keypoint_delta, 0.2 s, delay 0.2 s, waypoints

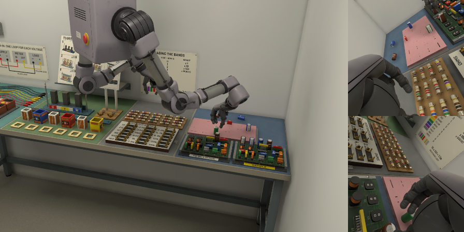R 245 742 1516, -2 100 3, -50 -4 86, 35, tips 15 22 124, 23 72 125, 5 72 125, -11 40 66, -27 37 60. L -102 686 1783, 0 100 1, -100 0 0, 21, tips 15 -21 124, 23 -71 125, 5 -43 74, -11 -40 66, -27 -37 59. Base. Camera 844, 1 42 91, 100 -3 0

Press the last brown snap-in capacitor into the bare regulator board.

R500491499502501498497500505t500500500i500500500m500501500r500501498l500500499 L500500500496501499505500499t500500500i499500500m500500500r500500500l500500499 B500500500
